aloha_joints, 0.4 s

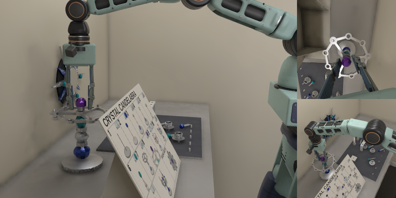R joints -8 63 5 42 -5 75 -98, 704 113 1011, 0 0 -100, 94 33 0, 44. Torso joints 444. Base. Camera 337 1082 1268, 15 -96 -23, -99 -16 2
[-0.137, 1.106, 0.084, 0.731, -0.079, 1.306, -1.710, 0.32, 0.444, 0.000, 0.000, 0.000]

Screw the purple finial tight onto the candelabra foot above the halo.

[-0.086, 1.112, 0.227, 0.733, -0.212, 1.311, -2.501, 0.32, 0.444, 0.000, 0.000, 0.000]
